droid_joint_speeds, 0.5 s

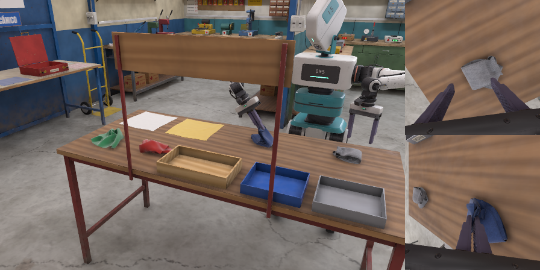R joints 85 59 -90 90 121 -70 21, 481 -204 888, -4 58 -81, 4 -81 -59, 5. L joints 107 56 -105 107 98 -87 34, 442 272 917, 0 0 -100, -27 -96 0, 90. Torso joints 316. Base. Camera 2022 311 1523, -80 -46 -39, -50 87 0

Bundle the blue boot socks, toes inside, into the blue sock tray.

[-0.28, 0.06, 0.09, -0.30, 0.30, -0.03, -0.56, 1.00, 0.00, 0.00, 0.00, 0.00, 0.00, 0.00, 0.00, 0.30, 0.000, 0.000, 0.000, 0.000]
